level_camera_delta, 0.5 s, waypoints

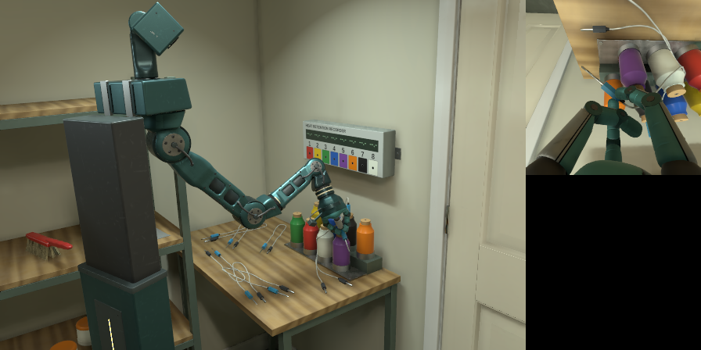R 244 578 1428, 37 89 29, -12 -26 96, 19, tips 0 29 106, 10 6 152, -10 6 152. Base. Camera 755, -1 25 97, 100 5 0

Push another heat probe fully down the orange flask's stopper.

R546407537565533485485t500500500i482489488m518489489 B500500500
